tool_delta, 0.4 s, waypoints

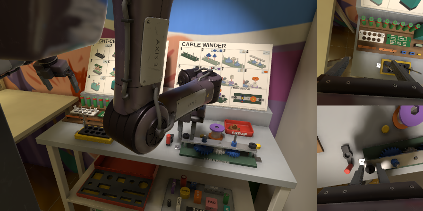R 103 395 584, 0 100 0, 94 0 -34, 32. L -381 273 730, 7 94 34, 98 0 -19, 110. Base. Camera 457, 0 43 90, 100 -1 0

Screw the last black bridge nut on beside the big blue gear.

R500500500500500500468 L500500500
